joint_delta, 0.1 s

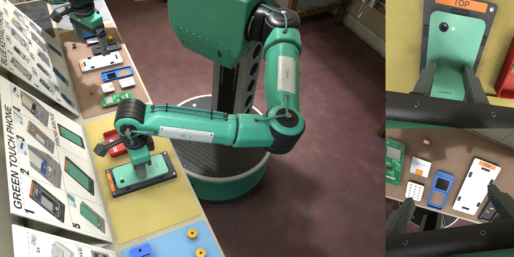R joints 83 53 -56 126 -77 115 -106, 436 -245 947, 0 0 -100, 0 -100 0, 110. L joints 86 32 -79 87 86 -99 24, 654 162 839, 0 0 -100, -50 -86 0, 40. Torso joints 456. Base. Camera 1032 636 1680, -52 -40 -75, -61 79 1

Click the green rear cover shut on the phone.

R500499500499500500499500 L497500498499499502499501 B500500500
